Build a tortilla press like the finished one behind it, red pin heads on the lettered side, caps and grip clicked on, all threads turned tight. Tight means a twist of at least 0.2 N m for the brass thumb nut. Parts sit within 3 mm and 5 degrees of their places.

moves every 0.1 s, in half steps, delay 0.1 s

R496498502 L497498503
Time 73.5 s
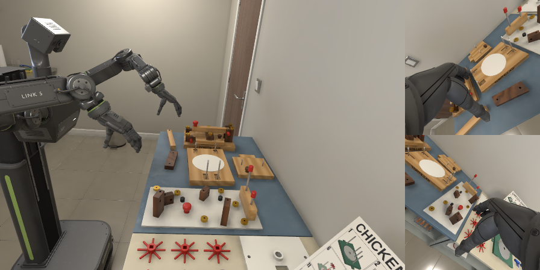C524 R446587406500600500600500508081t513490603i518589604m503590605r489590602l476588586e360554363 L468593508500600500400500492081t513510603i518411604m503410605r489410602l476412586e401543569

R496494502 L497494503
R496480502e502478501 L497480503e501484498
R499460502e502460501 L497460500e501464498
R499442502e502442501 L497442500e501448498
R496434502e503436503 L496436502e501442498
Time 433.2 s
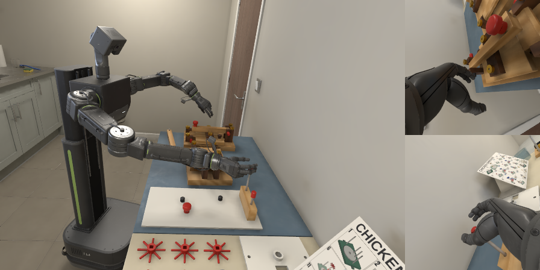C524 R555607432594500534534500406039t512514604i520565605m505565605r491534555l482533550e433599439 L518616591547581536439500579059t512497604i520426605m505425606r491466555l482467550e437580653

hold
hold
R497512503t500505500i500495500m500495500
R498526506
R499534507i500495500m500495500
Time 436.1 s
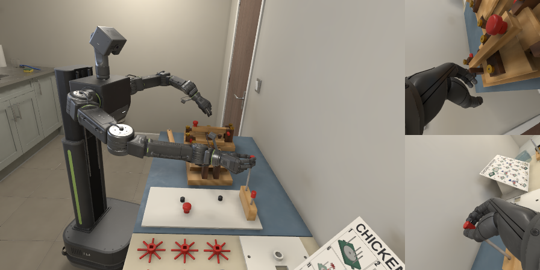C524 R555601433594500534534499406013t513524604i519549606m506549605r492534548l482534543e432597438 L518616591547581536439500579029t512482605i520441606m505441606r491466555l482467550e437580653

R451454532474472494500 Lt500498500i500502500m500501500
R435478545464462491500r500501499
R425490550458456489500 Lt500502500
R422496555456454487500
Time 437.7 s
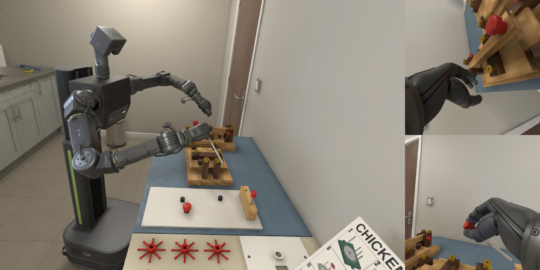C524 R510594469537546581576435502013t513524604i519549606m506549605r492535547l482535543e409618426 L518616591547581536439500579024t513479604i520443606m505442606r491466555l482467550e438580653

R422496560455452489500 L484486472499506502500
R424496562455452489500 L470476442498512506500
R424496562455452489500 L457468411495518509500e534478474
R424496562455452489500 L444468382494524513500e547472461
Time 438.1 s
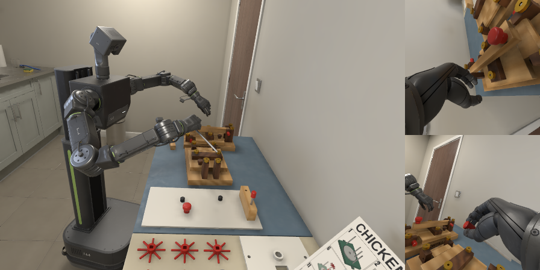C524 R497594479520564574567436538013t513524604i519549606m506549605r492535547l482535543e409614424 L515614585547582534442499582024t513479604i520443606m505442606r491466555l482467550e439579652

R422496563455454489500 L437472366494528513500e556470450
R422498563455454489500 L432482356495530516500e562474443
R422498563454454490500 L431490353493530515500e567480431
R421508565454452490500e527450499 L430496352493530515500e568480424
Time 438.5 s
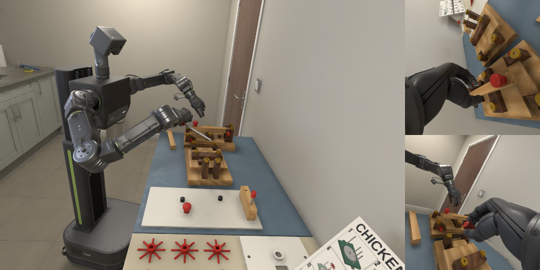C524 R485594489507581559549446569013t513524604i519549606m506549605r492535547l482535543e412609424 L505610563545586524456498590024t513479604i520443606m505442606r491466555l482467550e447575645

R421530565454452490500e519444495 L430500352493530515500e566486417
R422558563456454490500e512448492 L432514356493530515500e565494411
R425588560459456490500e510470498 L435536362493530515500e562506409
R428608560461458491500e512492507 L442564375493526515500e552524414
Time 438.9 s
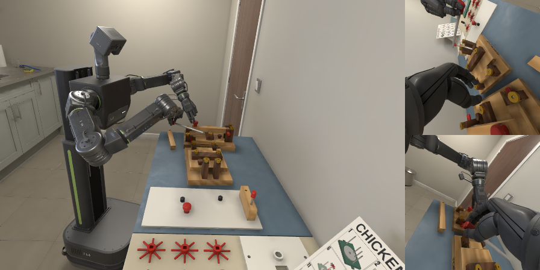C524 R472600499499593537525465590013t513524604i519549606m506549605r492535547l482535543e415601423 L494611539541590514472498596024t513479604i520443606m505442606r491466555l482467550e458572631

R431620560461460491500e517496511 L451588395493522512500e543540422
R432624558461460491500e523502516 L460596416495518509500
R434622555462462490500 L468590438495514506500
R448614548468466492500i499490497r499501500 L476572454496510505500
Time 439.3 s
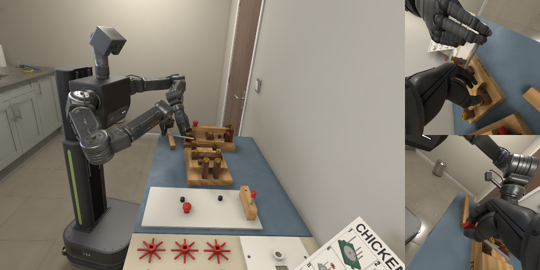C524 R461620508498599514502486599013t513524604i519549606m506549605r492535547l482535543e417600424 L486625521535593507484498599024t513479604i520443606m505442606r491466555l482467550e466576617

R471602538477476494500 L483552470
R491582526485484496500 L490532481499504502500
R506558515
R508536506
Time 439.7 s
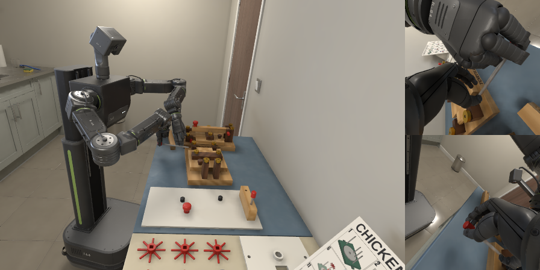C524 R457637514500600501488499599013t513524604i521549606m506549605r491536547l482535543e422604429 L483633516534594505487499599024t513479604i520443606m505442606r491466555l482467550e468582612

hold
hold
R499500502
hold
hold
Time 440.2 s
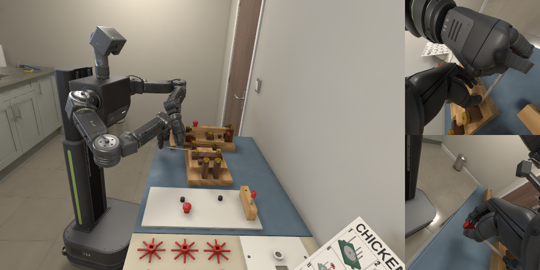C524 R458640514500600500487500599013t513524604i521549606m506549605r491536547l482535543e423606431 L483634516534594505488499599024t513479604i520443606m505442606r491466555l482467550e468583611

hold
hold
R499498502
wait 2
R499502502499502494500 L503512503
R499506502500504490500 L507526504497500500500
R499510502501504486500 L512538504
R499510502503504484500 L513540506
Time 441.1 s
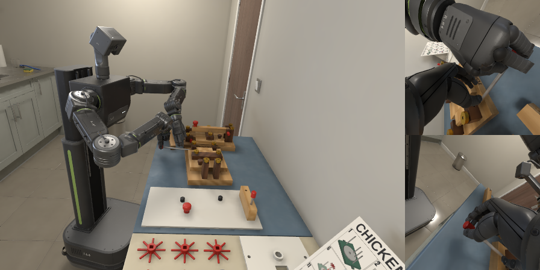C524 R458640514502600500488500599013t513524604i521549606m506549605r491536547l482535543e422606430 L483635516534594504488500599024t513479604i520443606m505442606r491466555l482467550e468584611

R499508502501504486500 L512534504
R499506502 L507526504
L503516503
hold
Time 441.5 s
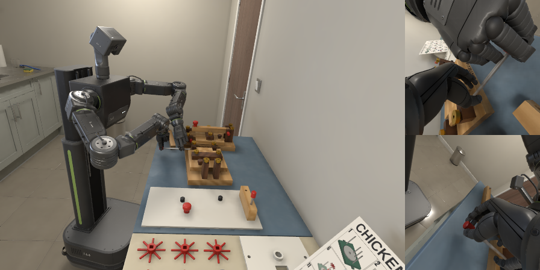C524 R459642514510600501490500600013t513524604i521549606m506549605r491536547l482535543e420607429 L486641517534594504488501599024t513479604i520443606m505442606r491466555l482467550e468588612

hold
hold
hold
Lt500495501i500506500m500506500
L500500500
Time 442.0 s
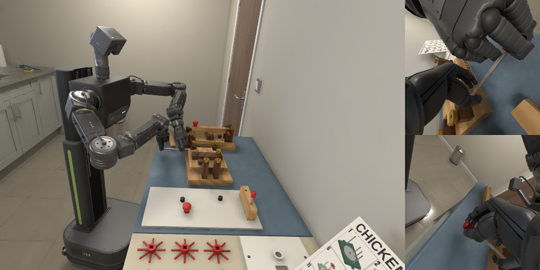C524 R459642514510599501490500600013t513524604i521549606m506549605r491536547l482535543e420607429 L486642517534594504488501599023t513479604i520443606m505442606r491466555l482467550e468588612

Lt500495500i500506500m500506500
L497500500500502500500t500493500i500506500m500506500
L497500500i500506500m500506500
Lt500494499i500506499m500506499
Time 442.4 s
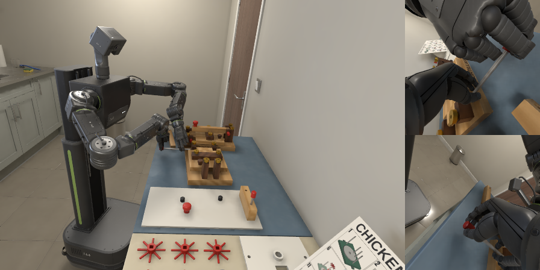C524 R459642514510599501490500600013t513524604i521549606m506549605r491536547l482535543e420607429 L486643517534594503488501599008t513471605i520451606m505451606r491466555l482467550e468588612

Lt500497499i500506499m500507499
Lt500494498i499503499m500502499
Lt501489497i499503499m499503498r500500497l500500498
Ll501500498
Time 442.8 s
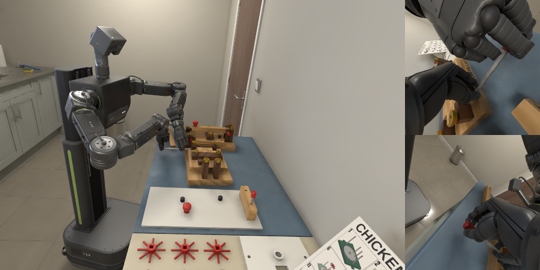C524 R459642514510599501490500600013t513524604i521548606m506549605r491536547l482535543e420607429 L486643517534594503489501599004t513471605i520454606m506454606r491466555l482467550e468588612

Li499504498m500504498
Li499505498m500505498r500500498l501500498
hold
hold
Lr500500498l500500498
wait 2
R502498501t503520493i498490496 L502498501r500499498l500499499
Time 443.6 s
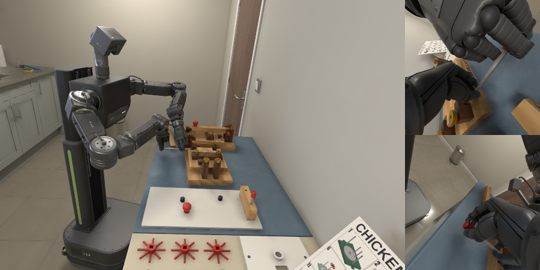C524 R459642514510599501490500600013t513524604i521549606m506549605r491536547l482535543e420607429 L486643517534594503489501599003t513469605i520454606m505453606r492466550l482467545e468588612

R506498502 L506498502
R507498501 L507498501501498498500
R506498502 L507498501
R504498501
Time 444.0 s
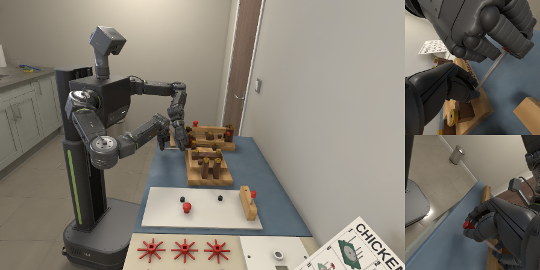C524 R460642514510599501490500600012t513524604i521548606m506549605r491536547l482535543e421607429 L487643517534594504488500599003t513469605i520454606m505453606r492465549l482466544e468588612

L503496503500500500500
R502498501
hold
L500500503
